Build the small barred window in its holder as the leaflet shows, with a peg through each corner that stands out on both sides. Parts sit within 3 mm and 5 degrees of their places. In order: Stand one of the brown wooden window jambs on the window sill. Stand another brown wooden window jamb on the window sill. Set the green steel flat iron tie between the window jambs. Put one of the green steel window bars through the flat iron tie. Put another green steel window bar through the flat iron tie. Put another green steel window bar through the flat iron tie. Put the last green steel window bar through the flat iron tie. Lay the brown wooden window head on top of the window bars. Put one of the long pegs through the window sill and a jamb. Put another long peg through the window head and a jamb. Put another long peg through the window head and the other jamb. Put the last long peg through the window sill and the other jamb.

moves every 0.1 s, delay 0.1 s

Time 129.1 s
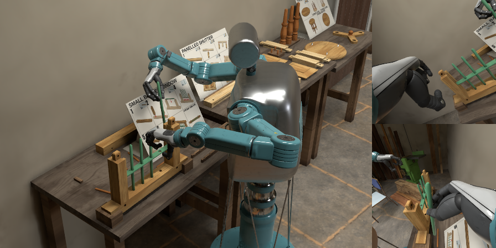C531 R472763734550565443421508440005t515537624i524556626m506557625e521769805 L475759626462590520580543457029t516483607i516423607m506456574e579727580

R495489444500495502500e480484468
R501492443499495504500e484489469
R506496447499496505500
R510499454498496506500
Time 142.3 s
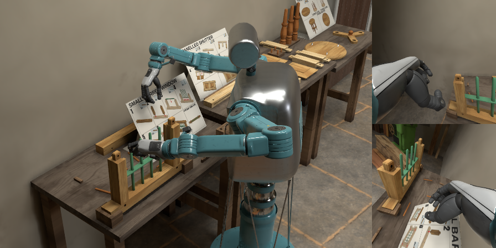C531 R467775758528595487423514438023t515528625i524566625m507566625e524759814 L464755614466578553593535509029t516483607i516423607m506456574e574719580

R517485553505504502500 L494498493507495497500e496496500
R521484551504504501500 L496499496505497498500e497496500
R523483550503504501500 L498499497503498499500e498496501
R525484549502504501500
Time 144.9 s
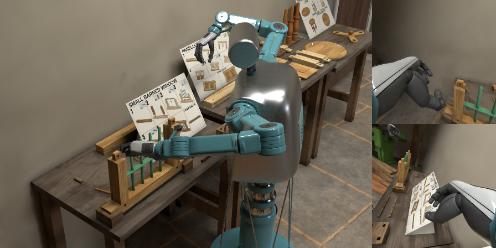C531 R527759824505593464409489460023t515528625i524566625m506566625e613730834 L457754615468573560594529515029t516483607i516423607m506456574e566716580

B498511452
B497512446
B497513440
B497514434
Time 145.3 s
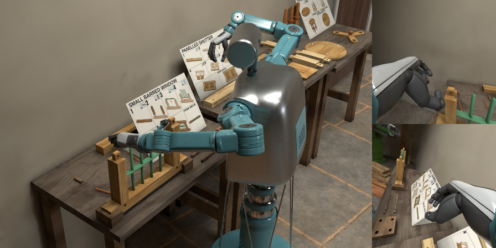C531 R544759826499593464404489474023t515528625i524566625m506566625e631730825 L446754630477573564596529501029t516483607i516423607m506456574e548716580

B497515429
B497516425
B497517422
B497517420
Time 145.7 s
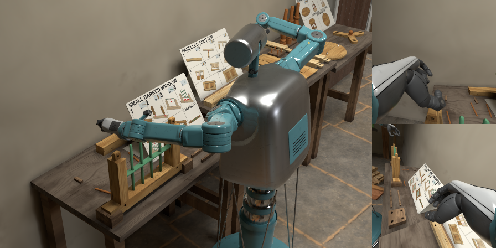C531 R571759826492593465401489495023t515528625i524566625m506566625e655730806 L433754655491573568594529481029t516483607i516423607m506456574e522716584

B497517419
B497517418
B496518419
B496517420
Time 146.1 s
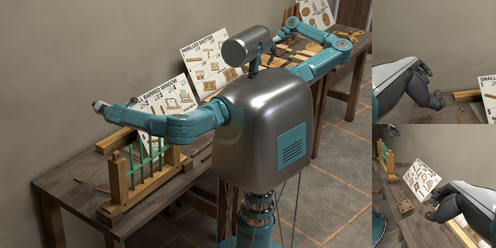C531 R600759818483593468402489519023t515528625i524566625m506566625e678730778 L425754686508573568586529458029t516483607i516423607m506456574e494716596

B497517422
B497516426
B497515430
B497514434
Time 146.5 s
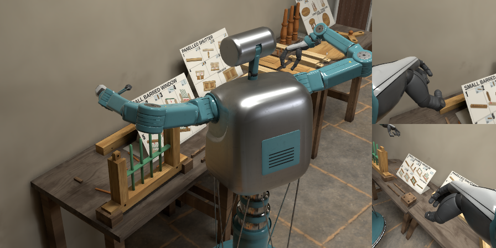C531 R626759804476593473410489542023t515528625i524566625m506566625e692729747 L425754718524573564574529439029t516483607i516423607m506456574e471716613

B497513439
B498511446
B498510453
B498509460
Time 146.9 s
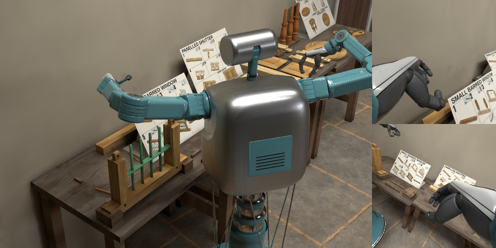C531 R644759789472593478419489558023t515528625i524566625m506566625e698729721 L430754742535573558561529427029t516483607i516423607m506456574e455716630

B498507467
B499505475
B499503484
B499502492
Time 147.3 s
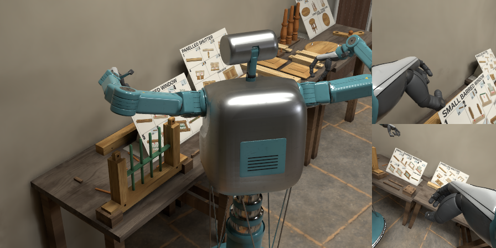C531 R653759779470593481426489566023t515528625i524566625m506566625e699730706 L434754754541573555553529421029t516483607i516423607m506456574e448716641

hold
hold
hold
hold
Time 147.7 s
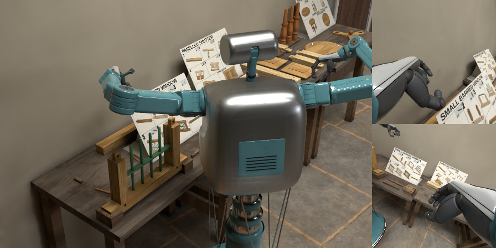C531 R654759778469593481427489567023t515528625i524566625m506566625e699730703 L435754756542573554552529420029t516483607i516423607m506456574e448716642

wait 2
Lt500501502i500498503m500500502
Lt502506510i500491512m499499515
Lt502515516i502481517m498481539
Lt500524514i503476512m498451547
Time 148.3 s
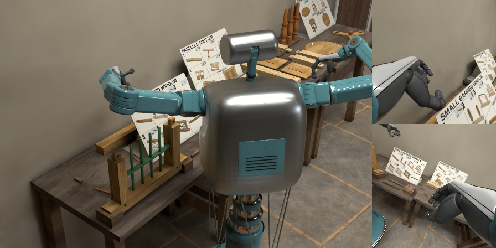C531 R654759778469593481427489567023t515528625i524566625m506566625e699730704 L435754756542573554552529420032t517485610i516419613m506457579e448716643

Lt498522507i505486505m499442533
Lt499514500m500463512
Lt498506498i502498499m500480500
Lt499502499m500491499
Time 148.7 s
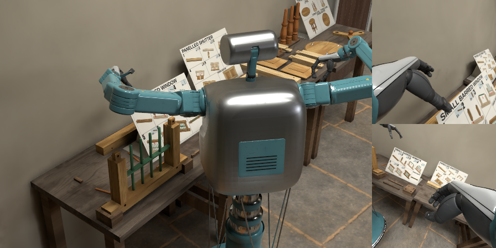C531 R654759778469593481427489567023t515528625i524566625m506566625e699730704 L435754756542573554552529420096t516510624i520397625m504403626e448716643

Lt499501500
hold
L501500502499500499500t500489502i500502500m500505500
L505500506496501496500t500490502i500507500m500511500
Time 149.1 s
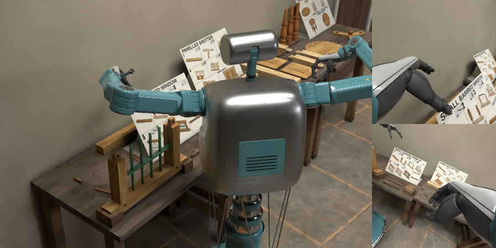C531 R654759778469593481427489567023t515528625i524566625m506566625e699730704 L435754756542573554552529420096t515513623i521398626m504394625e448716643

L508501511494501493500t500492501i500508499m500512500
L508503516492501489500t500496500m500505500
L503510518491502485500t500497500i501500499m500505500e490485532
L490523519494502483500t500496500i501501500e482503534
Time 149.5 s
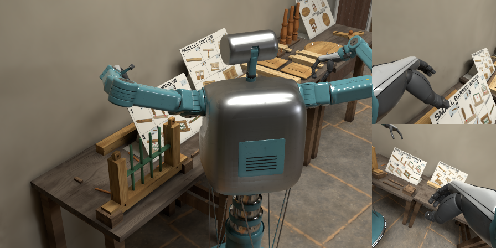C531 R654759778470593481427489567023t515528625i524566625m506566625e699730704 L438755760550573548553518417080t515502625i521408625m504405625e446710649

L478534518498500482500t500499500i500502500m500501500e477520532
L471542516500498482500t500494500i500506500m500501500e476531530
L470547512501497485500t500499500i499500500e478537526
L474552508502495489500i500498500e483540518
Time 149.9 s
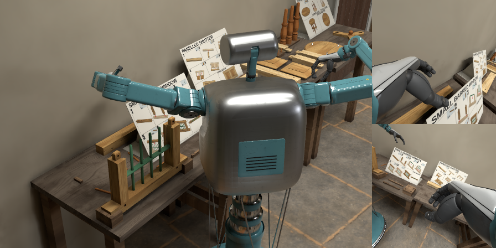C531 R654759778470593481427489567023t515528625i524566625m506566625e699730704 L431767767567560543555499416075t516498625i521410625m504408625e438716663

L479554504502492493500
L485555500502490497500
L489555497502488500500
L491556496502487502500
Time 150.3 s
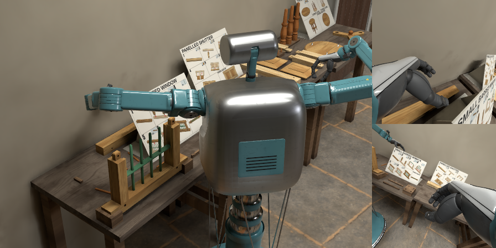C531 R654759778469593481427489567023t515528625i524566625m506566625e699730704 L422789769569550552562495422075t515498625i521408625m504409625e432732668

L492556496502488503500
L493555497502489502500
L495552499501491502500
L499545504501494502500
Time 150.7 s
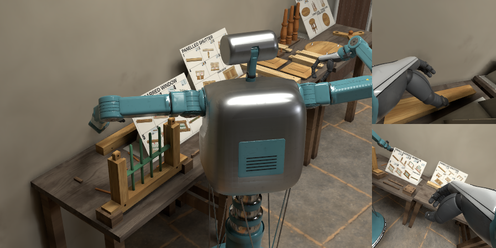C531 R654759778469593481427489567023t515528625i524566625m506566625e699730704 L419812768559550564574498433075t515498625i521408625m504409625e430743672

L502536507500497501500
L502525507
L501515505
L500507502
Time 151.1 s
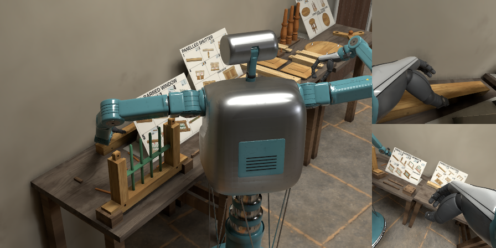C531 R654759778470593481427489567023t515528625i524566625m506566625e699730704 L419827771555550567578500437075t515498625i521408625m504409625e430752680

L500502501
hold
hold
hold
hold
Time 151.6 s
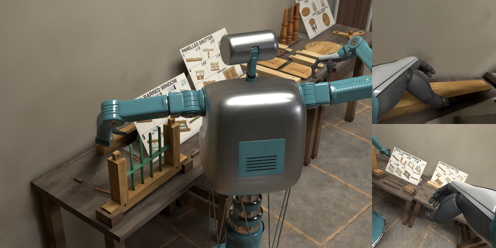C531 R654759778469593481427489567023t515528625i524566625m506566625e699730704 L419829771554550567578500437075t515498625i521408625m504409625e430753681

hold
L506504508
L513510516499500501500
L518514522498500502500
L519514524
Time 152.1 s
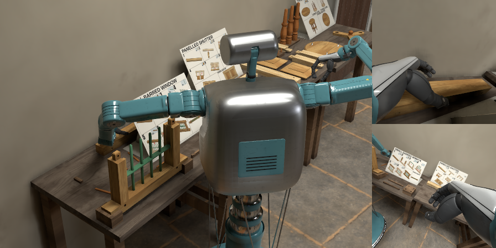C531 R654759778470593481427489567023t515528625i524566625m506566625e699730704 L422832776554551567578500437075t515498625i521408625m504409625e430755683

L517513521499500501500
L513511517
L510509514
L510508512
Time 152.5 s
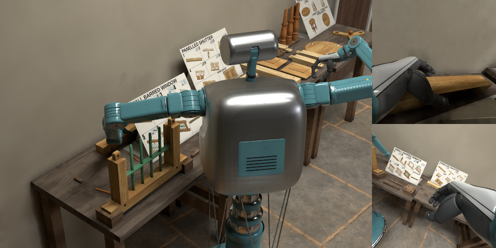C531 R654759778470593481427489567023t515528625i524566625m506566625e699730704 L428837784553553566578500437075t515498625i521408625m504409625e432760689

L509507511
L508505510
L505503506
hold
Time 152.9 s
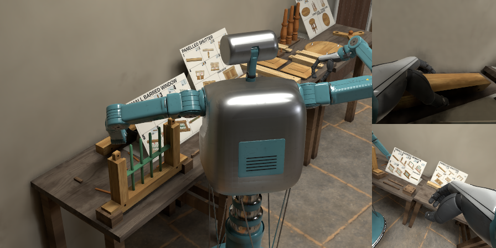C531 R654759778470593481427489567023t515528625i524566625m506566625e699730704 L432839788554553566578500437075t515498625i521408625m504409625e433764693

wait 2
Lt500497500i500506500m500505500
hold
Lt500497500i500506500m500505500
Lt500497500i500506500m500505500
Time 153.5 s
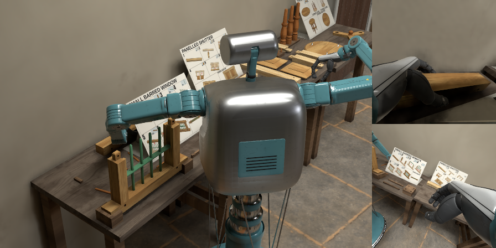C531 R654759778469593481427489567023t515528625i524566625m506566625e699730704 L432839788553553566578500437069t516496625i521413625m504412625e433764693

Lt500497500i500505500m500505500
Lt500497500i500505500m500505500
Lt500497500i500505500m500505500
Lt500496500i501500500m500505500
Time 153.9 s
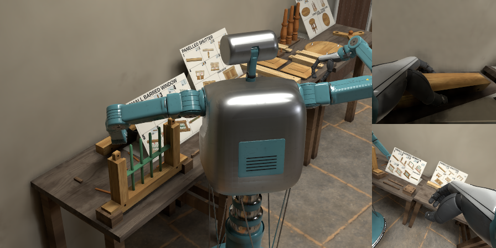C531 R654759778469593481427489567023t515528625i524566625m506566625e699730704 L432839788553553566578500437060t516493625i521419625m504418625e433764693

Li500499500m499500500
Lt500496500i500499500m500499500
Lt500496500
L500500500t500496500
Lt500495500
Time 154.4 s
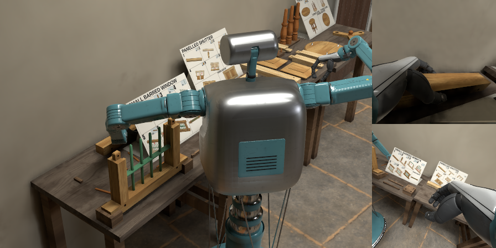C531 R654759778469593481427489567023t515528625i524566625m506566625e699730704 L432839788553553566578500437054t516487625i521418625m504418625e433764693

Li500503500m500502500
Lt500485498i500511499m500506499
Lt501474495i499518498m500510498
Lt502470493i499519497m500511498
Lt502469492i499521496m500512497
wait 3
L496492496
L493486491
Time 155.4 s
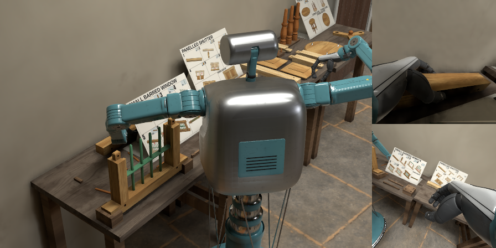C531 R654759778469593481427489567023t515528625i524566625m506566625e699730704 L432839788553553566578500437049t515484625i521421625m504420625e433764693

L487485485
L485491481
L482494479
L482495479t506469492
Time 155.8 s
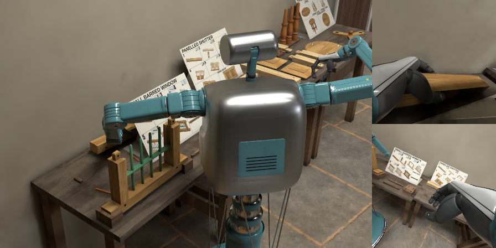C531 R654759778469593481427489567023t515528625i524566625m506566625e699730704 L427836782553553566578500437049t513485624i520421625m504420625e432760688

L482495478
L483494477501500500500
L483484475503499500500
L484473472505498499500
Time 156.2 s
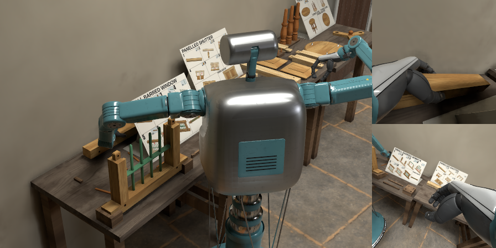C531 R654759778470593481427489567023t515528625i524566625m506566625e699730704 L420833773553552567578501437049t514485624i520421625m504420625e431756684

L486461471507498499500
L489455471508498499500
L490452472509498499500
L492455474508498499500e505474471
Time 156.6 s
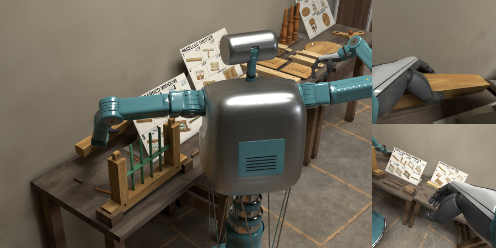C531 R654759778470593481427489567023t515528625i524566625m506566625e699730704 L414818761551545573580506440049t514485624i520421625m504420625e430746674

L495470484505499500500
L498488494
hold
L500499500
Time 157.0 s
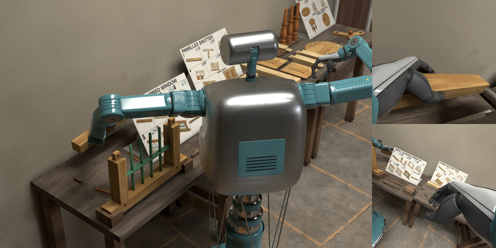C531 R654759778470593481427489567023t515528625i524566625m506566625e699730704 L412808755550541576581509442049t514485624i520421625m504420625e432738666

L500498499501500500500
hold
L500499500
hold
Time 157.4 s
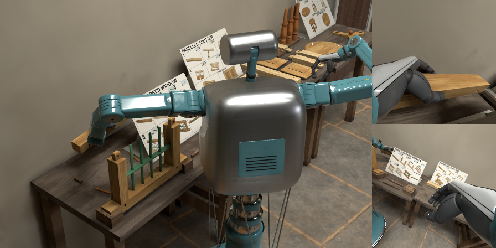C531 R654759778470593481427489567023t515528625i524566625m506566625e699730704 L412807755550540577581509442049t514485624i520421625m504420625e432739666

hold
L498488494502499500500
L496476488504499499500
L493463481506498499500t506469492m500511498
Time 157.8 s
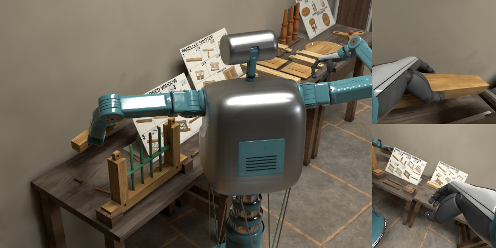C531 R653759778470593481427490567023t515528625i524566625m506566625e699730704 L411805754550539578581510443049t514485624i520421625m504420625e432738665

L492456476507497499500
L492451473508498499500
L493451470508499498500
L496453467507502499500
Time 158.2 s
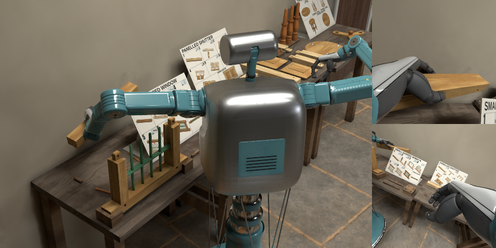C531 R654759778470593481427489567023t515528625i524566625m506566625e699730704 L408787744548530583583515447049t515485624i520421625m503421625e436728656

L500455463505505500500
L505458460503509501500
L508462457501511501500
L513467455499512501500
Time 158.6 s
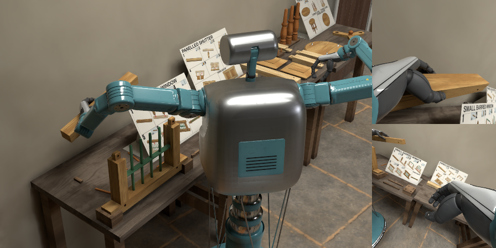C531 R654759778470593481427489567023t515528625i524566625m506566625e699730704 L409769729554526580578518441049t516485624i520421625m503421625e443716649

L519472454497511501500
L527478455496508501500
L532483457495505501500
L533490464494501501500
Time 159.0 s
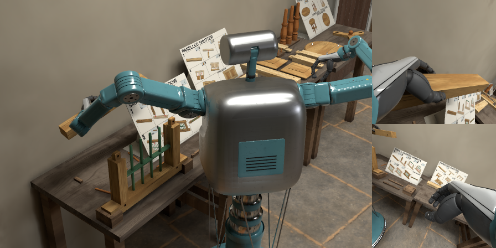C531 R653759778470593481427489567023t515528625i524566625m506566625e699730704 L418758710564530571570516430049t516485624i520421625m503421625e453705645

L531496471494499500500
L530500475495498500500e517473512
L532501475495498500500e502466543
L533501474494496500500e494468559
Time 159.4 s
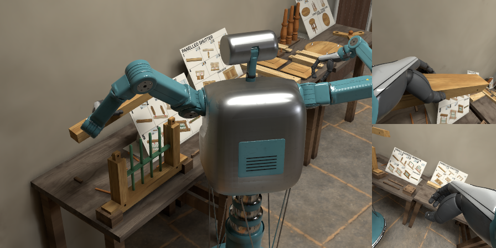C531 R654759778470593481427489567023t515528625i524566625m506566625e699730704 L431757698562536569571511430049t516485624i520421625m503421625e463694644

L535500473493496500500t503469492e493479554
L540500469492495501500e494488542
L543500466492495501500e494494531
L541500468493496500500e491501523
